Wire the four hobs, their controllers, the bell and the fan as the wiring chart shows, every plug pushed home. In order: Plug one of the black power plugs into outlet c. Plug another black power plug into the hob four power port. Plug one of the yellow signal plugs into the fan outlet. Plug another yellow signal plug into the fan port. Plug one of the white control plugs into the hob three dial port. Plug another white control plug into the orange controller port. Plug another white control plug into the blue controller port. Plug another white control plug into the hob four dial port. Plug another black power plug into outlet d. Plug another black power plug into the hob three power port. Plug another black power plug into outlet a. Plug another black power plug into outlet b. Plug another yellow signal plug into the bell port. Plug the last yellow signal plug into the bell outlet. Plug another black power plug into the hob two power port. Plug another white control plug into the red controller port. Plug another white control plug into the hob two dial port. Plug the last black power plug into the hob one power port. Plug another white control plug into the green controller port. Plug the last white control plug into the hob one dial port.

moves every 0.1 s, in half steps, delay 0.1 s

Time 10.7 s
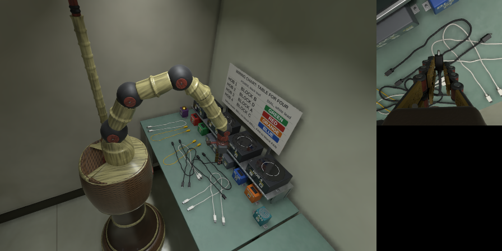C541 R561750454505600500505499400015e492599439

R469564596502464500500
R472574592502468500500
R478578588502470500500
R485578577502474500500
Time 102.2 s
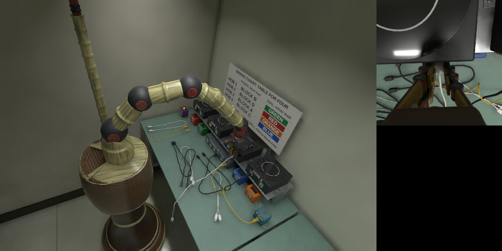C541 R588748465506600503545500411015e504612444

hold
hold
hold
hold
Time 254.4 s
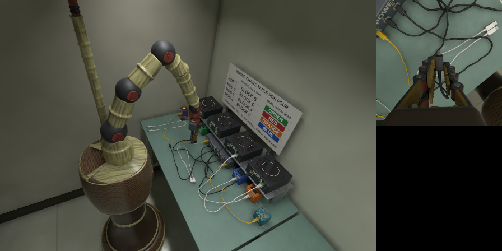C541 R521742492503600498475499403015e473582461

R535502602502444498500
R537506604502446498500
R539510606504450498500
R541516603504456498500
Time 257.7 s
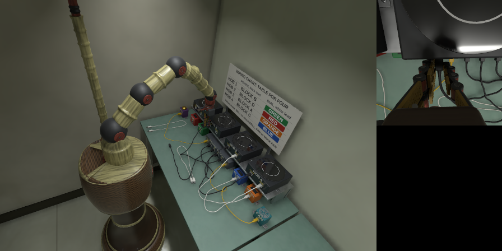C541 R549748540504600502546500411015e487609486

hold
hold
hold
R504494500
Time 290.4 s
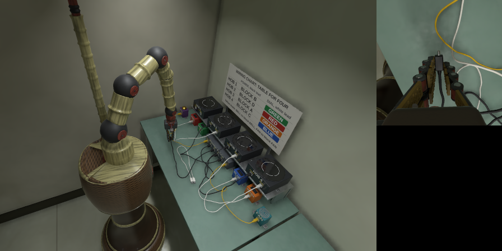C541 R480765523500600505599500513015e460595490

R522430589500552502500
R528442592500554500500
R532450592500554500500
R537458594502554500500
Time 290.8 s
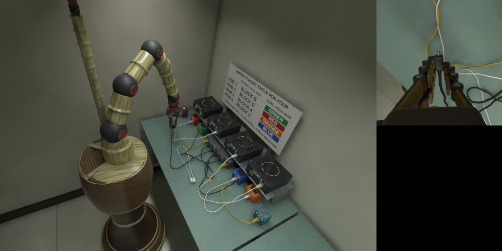C541 R484753539501600504598500480015e456592491

R539466594502554500500
R543474595502554500500
R547480597502554500500
R551488597502552500500
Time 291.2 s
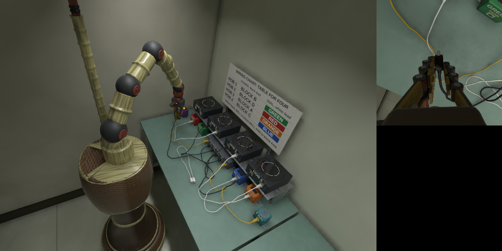C541 R494746563502600503579500439015e458599500

R555494594502548498500
R558502590502544498500
R560508584502538498500
R557510568504528498500
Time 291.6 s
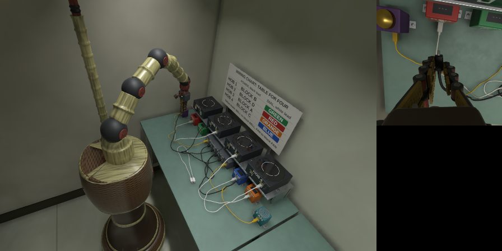C541 R505746581503600502557499418015e462610507

R552508551504518498500
R542500529
R531496514
R516494505
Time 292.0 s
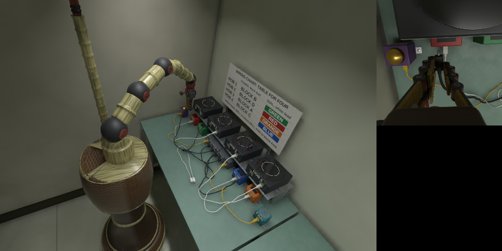C541 R516749593504600501544499410015e467623513

hold
hold
R498496498500502500500
hold
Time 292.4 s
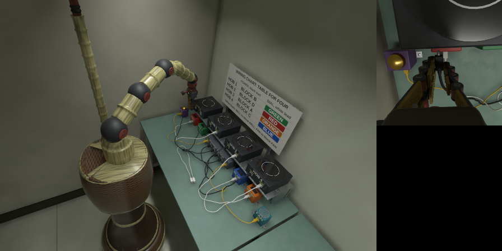C541 R518748594504600502544500410015e468625513

hold
R498496496
hold
R496494496
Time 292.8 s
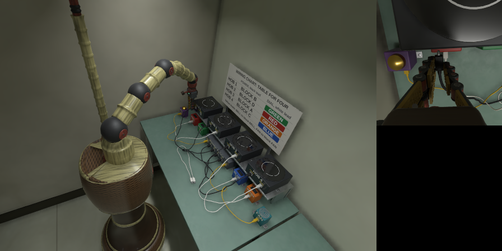C541 R518748594504600502544500410015e468625513

hold
R498494496
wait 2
R506496500500498502500
R512494501
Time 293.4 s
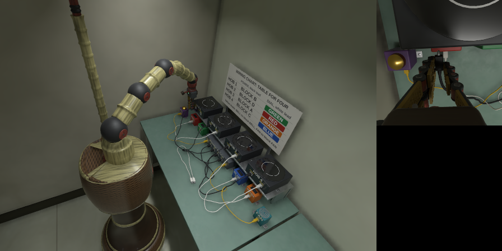C541 R518748594504600502544500410015e469626513

R518496505
R521496507
R512496503
R508494501
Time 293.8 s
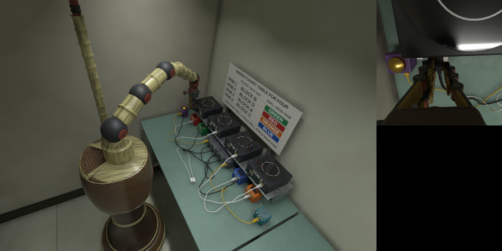C541 R521748595502600501545500411015e471629514

hold
hold
R514494503
R521494507
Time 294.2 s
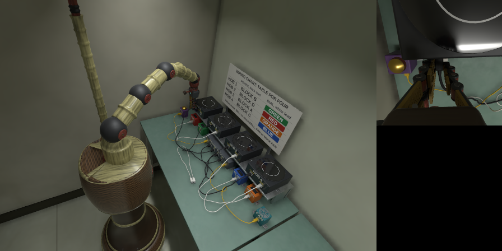C541 R521748596503600501545500410015e471630514

hold
R516494505
hold
hold
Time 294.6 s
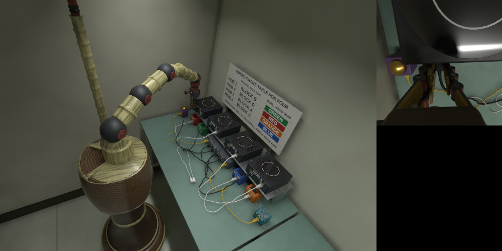C541 R523748596502600501545500411015e472632514

R502494498
R496494494
R493494492
hold
hold
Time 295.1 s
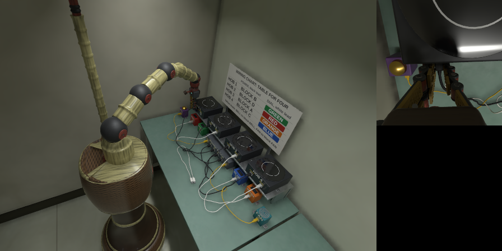C541 R523748596503600502545501411015e471629514

R495494492500500500535
hold
hold
hold
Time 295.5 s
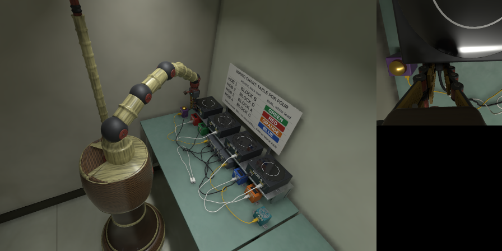C541 R523748596504600503545501411015e471628514

hold
hold
hold
hold
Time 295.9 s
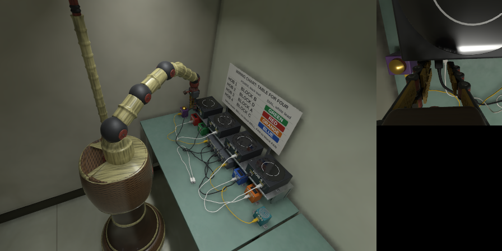C541 R522748596503600502545501411041e471629514

hold
R498494496
R498490496
R498478496500502500500
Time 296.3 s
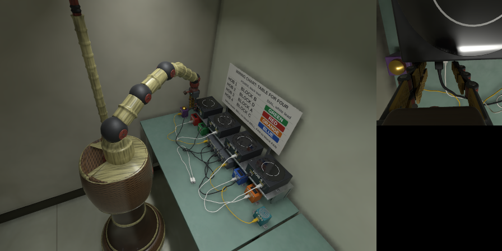C541 R522748596503600502545501411050e471629514

R497462492
R498456470500506500500
R498458440500512500500
R500466408500520500500
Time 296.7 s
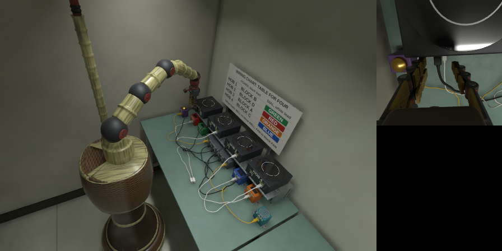C541 R522743594503600502543500410050e470623511

R502474388500526500500
R501486378500532500500
R501494376498536500500
R501500376498540500500
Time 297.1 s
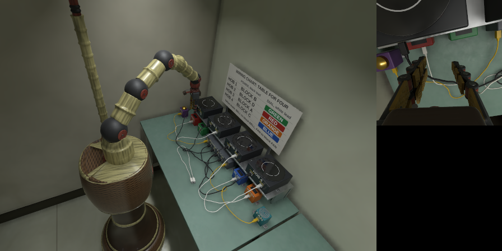C541 R522738572504600502526501403050e469606499

R502502380498542500500
R500506380498542502500
R502508380498544502500
R502512380498546500500
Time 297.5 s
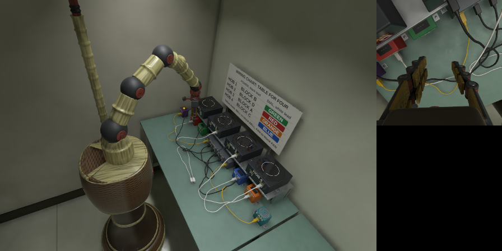C541 R523739543504600501491501400050e471594484

R500514380498546500500
R500516382498548500500
R500518384498548500500
R500520384498546500500
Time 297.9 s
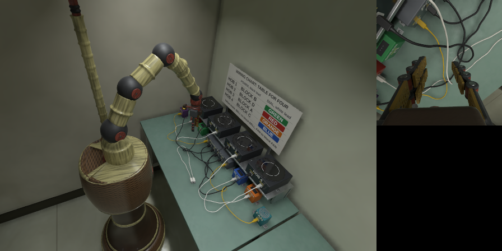C541 R523743518504600499458501409050e473590474

R502522384498546498500
R500524384498546498500
R500526384498546500500
R500530382498544500500
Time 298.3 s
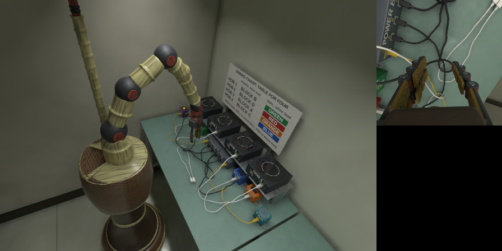C541 R524748497504600497433501426050e475589466

R502532384498542500500
R502536384498540498500
R500540384498538498500
R500544386498534500500
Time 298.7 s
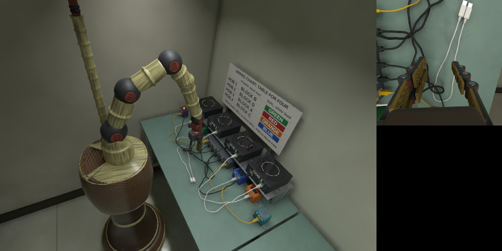C541 R524756469502600496411500454050e484592452

R498548392498530500500
R500548408498524498500
R501544428498518498500
R499538454498510498500
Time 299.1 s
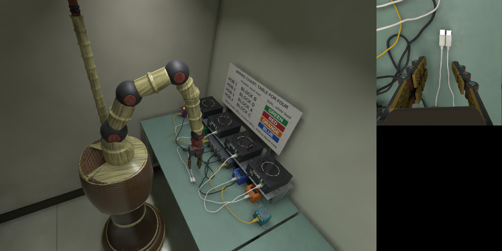C541 R524767448501600496404500474050e492599442

R500530476500504498500
R499516492500502500500
hold
Re521498511
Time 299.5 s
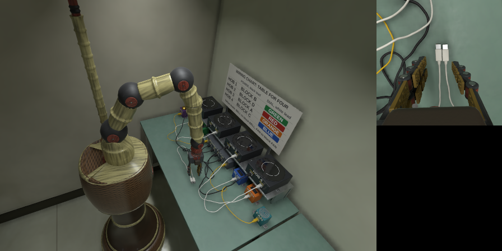C541 R524772444501600496403500478050e495602440

hold
hold
R501502512
R502508528
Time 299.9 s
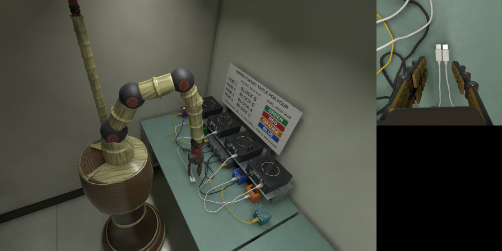C541 R524772444501600495403500478050e495602441

R503514544
R504518554
R504522554
R503528548
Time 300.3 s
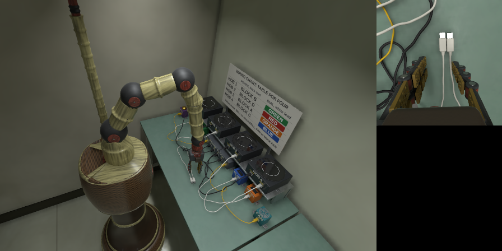C541 R525776454501600495403500478050e496607449

R502534532
R501536518
R498530504
R496522498
